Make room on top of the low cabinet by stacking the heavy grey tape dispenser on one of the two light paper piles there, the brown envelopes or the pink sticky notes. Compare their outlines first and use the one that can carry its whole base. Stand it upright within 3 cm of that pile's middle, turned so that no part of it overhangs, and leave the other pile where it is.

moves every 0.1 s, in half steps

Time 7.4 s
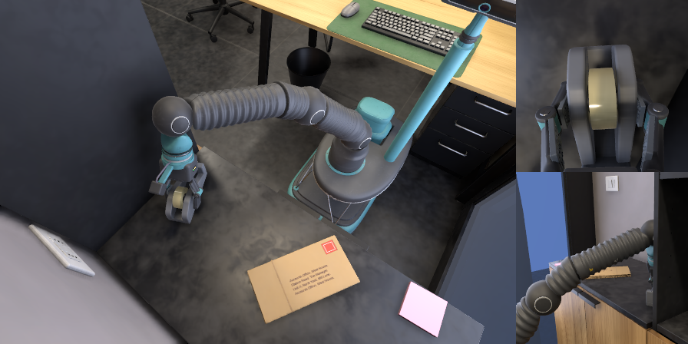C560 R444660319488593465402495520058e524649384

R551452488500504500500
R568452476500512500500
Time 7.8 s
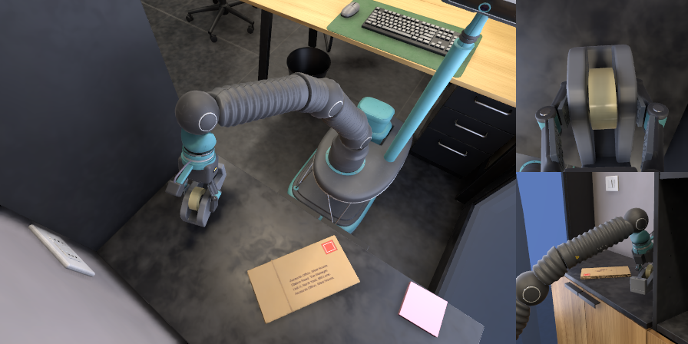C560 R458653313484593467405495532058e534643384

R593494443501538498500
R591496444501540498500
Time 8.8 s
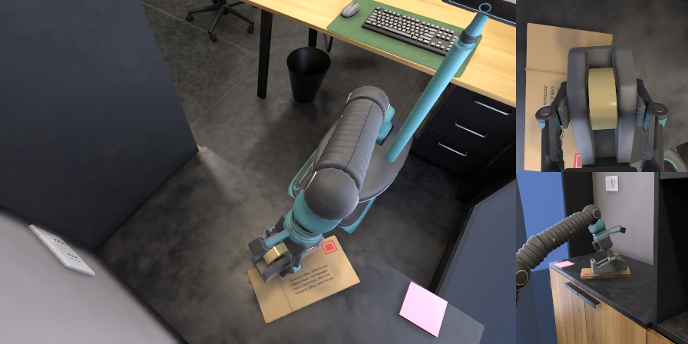C560 R501654282467593483448497585058e559638372

R549504450499528497500
R536504459498520499500
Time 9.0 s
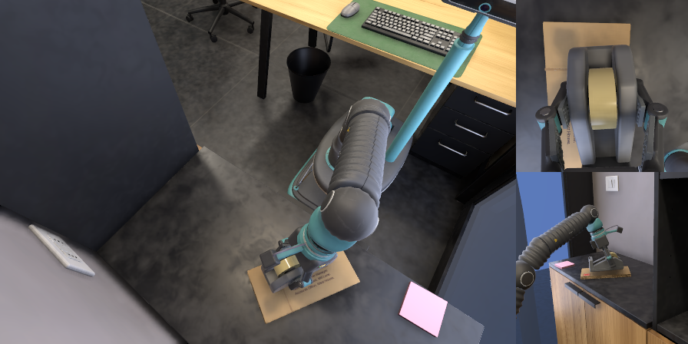C560 R507655275466593487459498591058e560642365

R523502473500514500500
R514500484501508498500
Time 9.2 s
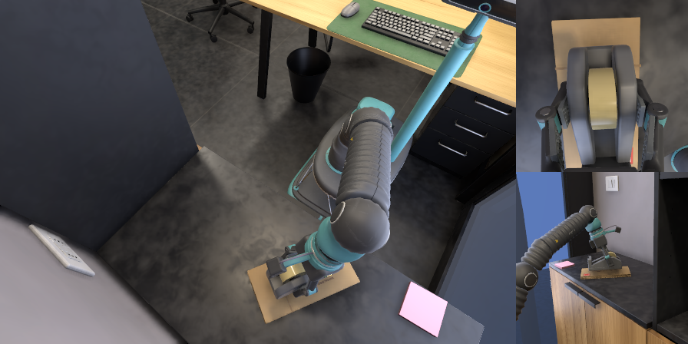C560 R509655273465593488463498593058e560645360

R506498492
hold
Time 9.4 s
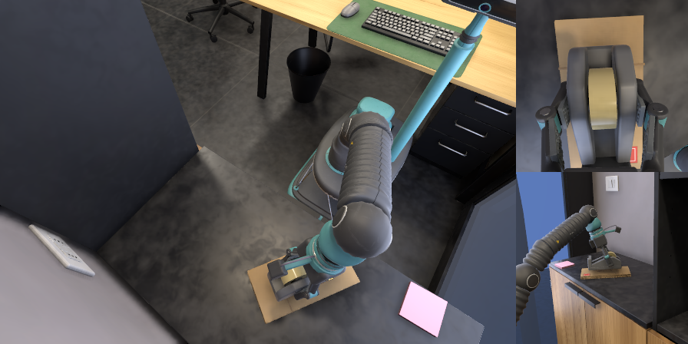C560 R510655272465593489464498593058e560647358

hold
hold
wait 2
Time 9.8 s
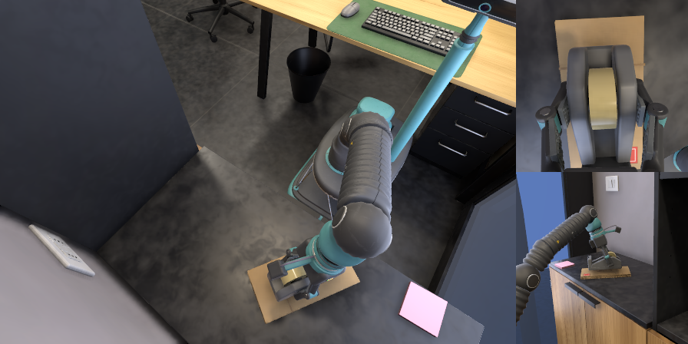C560 R510655272465593489463498593058e560647358

R501500503
R503506503
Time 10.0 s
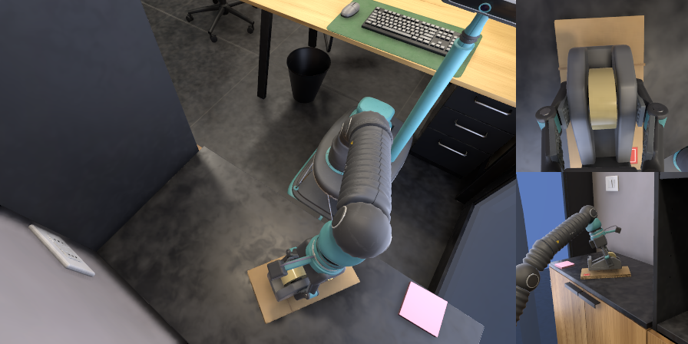C560 R510656272465593489463498593058e560647359

R502510505
R502512505499500497500
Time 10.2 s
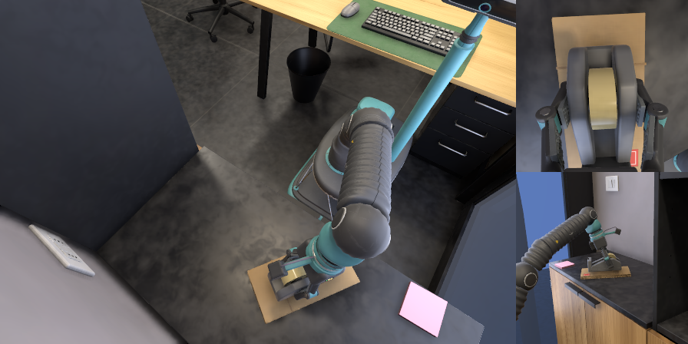C560 R510657272465593489463498593058e561645360

R501510503
R502508501
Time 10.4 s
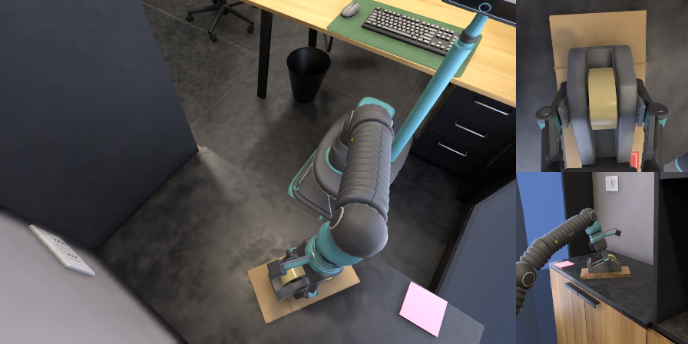C560 R510659272466593488463499593058e561644362

R502506501
hold
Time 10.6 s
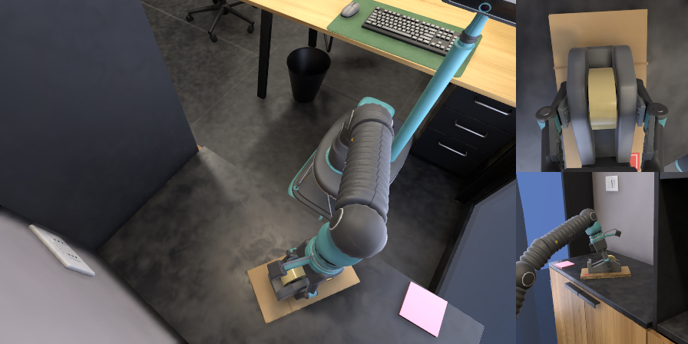C560 R510659273466593488463498593058e561644362

R502502501500500500500
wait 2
R500496500
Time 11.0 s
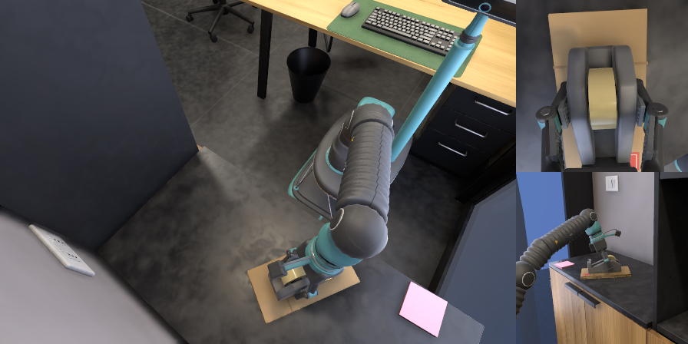C560 R510659273466593488463498593058e561644362

hold
hold
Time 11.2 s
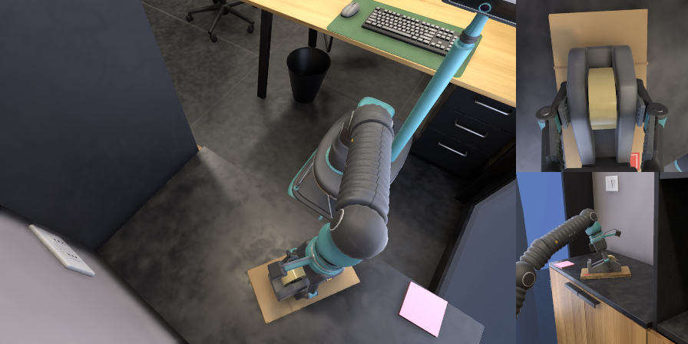C560 R510659272466593488463498593058e561644362

hold
R499500502500500500519
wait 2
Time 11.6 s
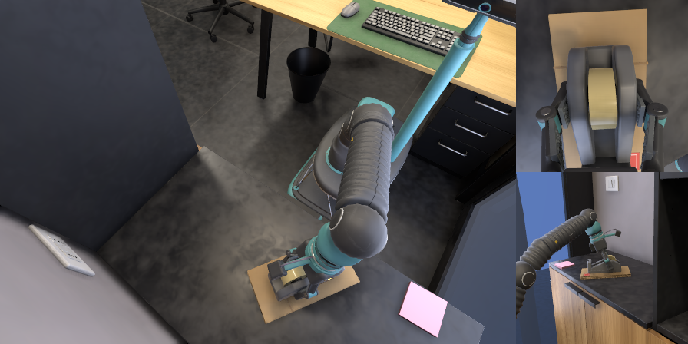C560 R510659273466593488463498593058e561644362

hold
hold
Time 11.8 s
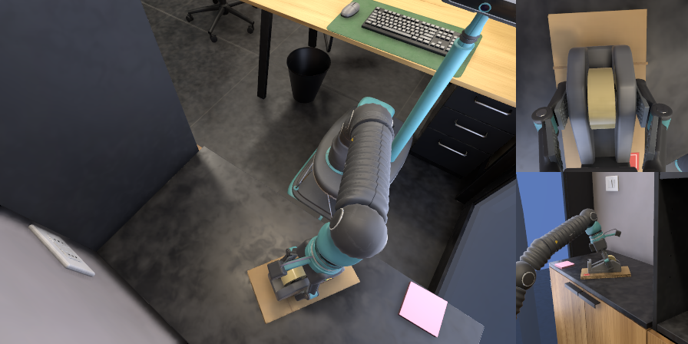C560 R510659273466593488463498593070e561644362

hold
R502500501500500500519
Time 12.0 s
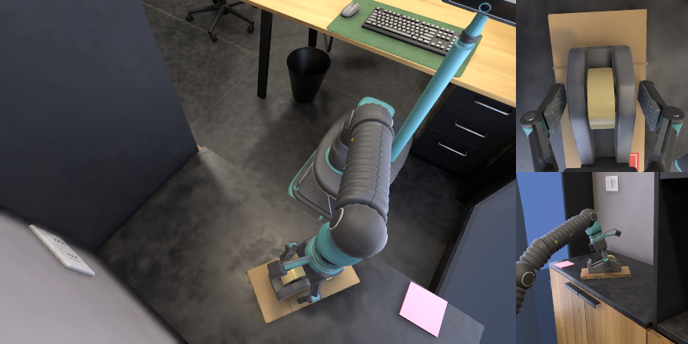C560 R510659273466593488463498593077e561644362

R504496502
R508492501
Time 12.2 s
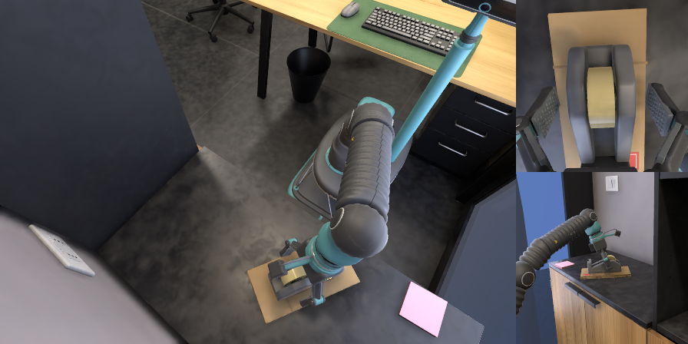C560 R510659273466593488463498593096e561643362

R515478505
R525460509
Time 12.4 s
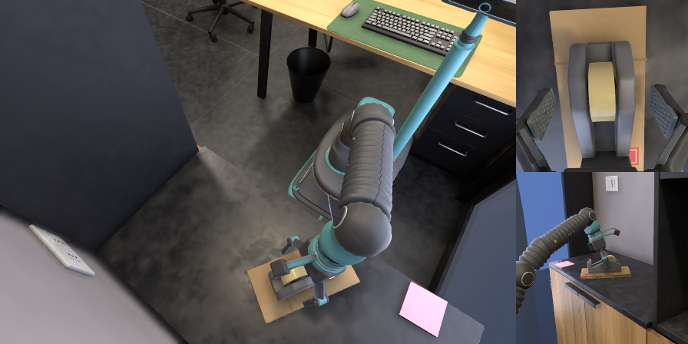C560 R511658273466593488463498593096e562644362

R532442517
R540434522
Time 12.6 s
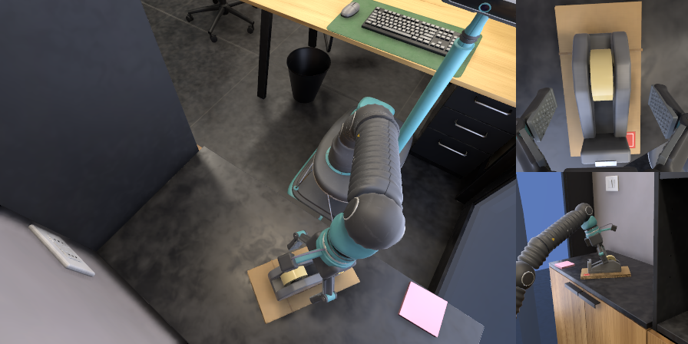C560 R515651275466593488463498593096e562644361

R544436535
R542442543
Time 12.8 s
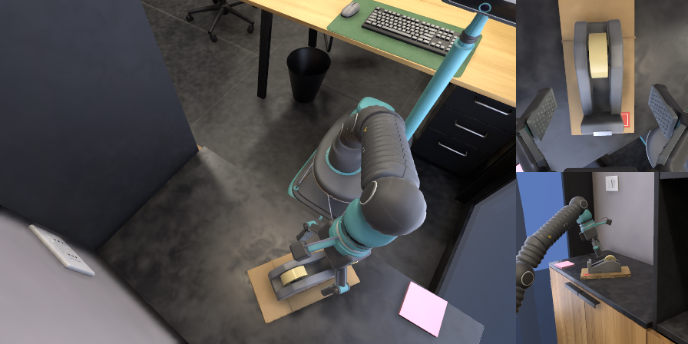C560 R520644278466593488463498593096e564644361

R533452548
R528466541500500500500
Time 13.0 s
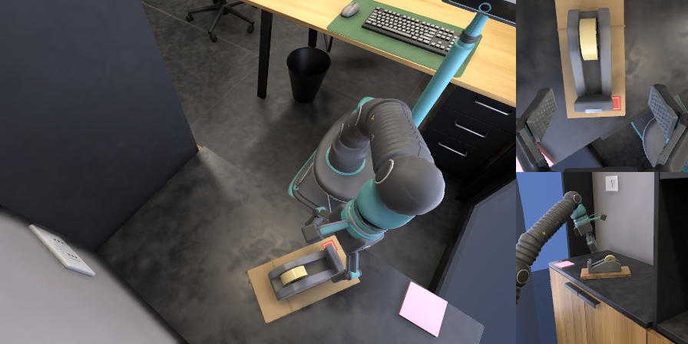C560 R523639283466593488463498593096e566641365

R519478531
R512486518
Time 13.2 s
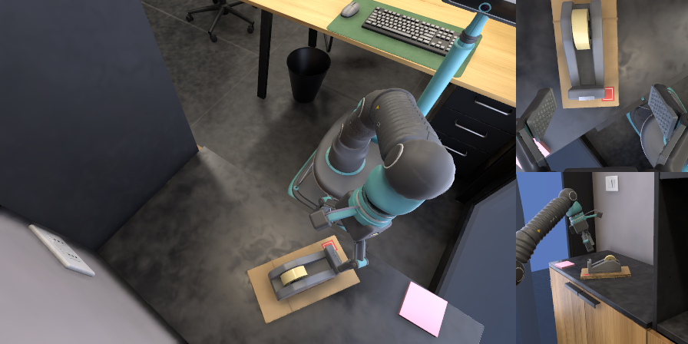C560 R526636286466593488463499593096e568638369

R505494509
hold
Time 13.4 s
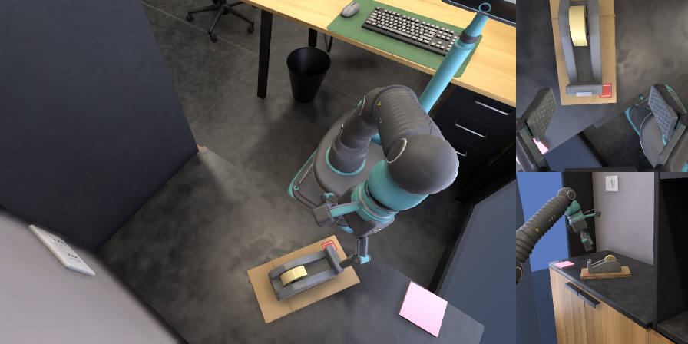C560 R526636287466593488463498593096e568638370

hold
hold
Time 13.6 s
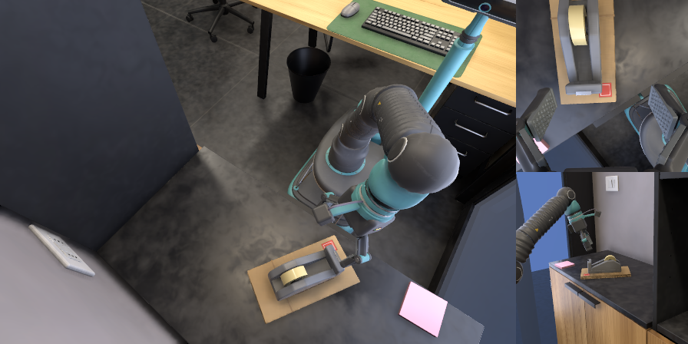C560 R527636287466593488463498593096e568638370

hold
hold
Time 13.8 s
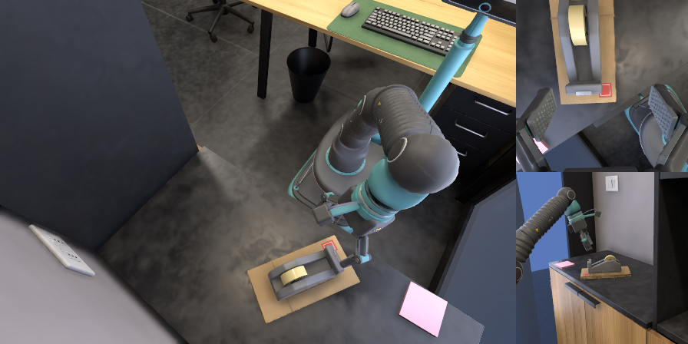C560 R526636287466593488463498593096e568638370

hold
hold
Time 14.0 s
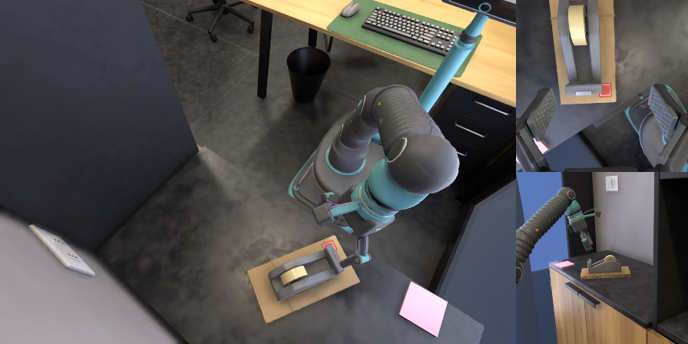C560 R526636287466593488463498593096e568638370

hold
hold
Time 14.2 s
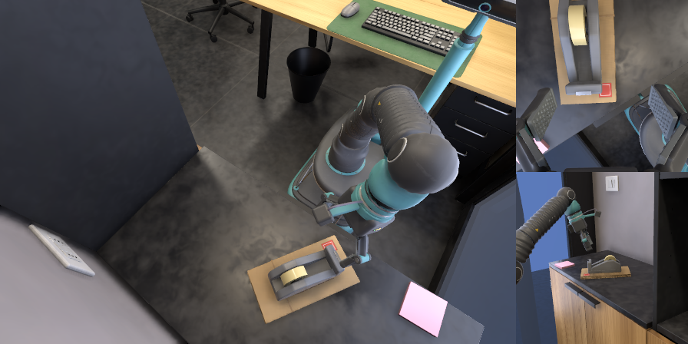C560 R526636287466593488463498593096e568638370

done
